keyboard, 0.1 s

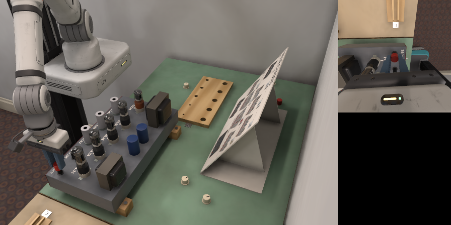R -353 664 623, -1 100 0, -93 0 37, 21. Base. Camera 795, -3 62 78, 100 6 0

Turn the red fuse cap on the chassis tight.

> e12 x6
